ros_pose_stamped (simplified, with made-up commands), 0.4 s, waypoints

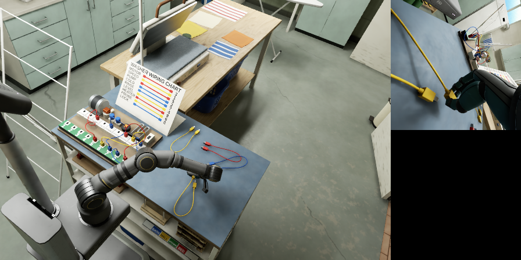R 480 -257 942, 36 6 -93, -11 99 2, 12, tips 13 25 104, 18 49 106, 3 50 105. Base. Camera -268 -566 2156, 62 29 -73, 53 -84 12
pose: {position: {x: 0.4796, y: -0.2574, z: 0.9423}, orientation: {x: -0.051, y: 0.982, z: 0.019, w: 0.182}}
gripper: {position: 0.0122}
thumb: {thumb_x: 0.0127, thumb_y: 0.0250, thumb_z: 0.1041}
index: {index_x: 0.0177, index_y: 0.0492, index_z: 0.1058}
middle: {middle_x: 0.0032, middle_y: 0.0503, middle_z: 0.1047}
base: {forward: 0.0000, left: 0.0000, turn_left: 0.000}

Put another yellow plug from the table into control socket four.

pose: {position: {x: 0.4555, y: -0.2527, z: 1.0593}, orientation: {x: 0.102, y: 0.941, z: 0.116, w: 0.301}}
gripper: {position: 0.0000}
thumb: {thumb_x: 0.0146, thumb_y: 0.0375, thumb_z: 0.1003}
index: {index_x: 0.0174, index_y: 0.0378, index_z: 0.1020}
middle: {middle_x: 0.0040, middle_y: 0.0472, middle_z: 0.1036}
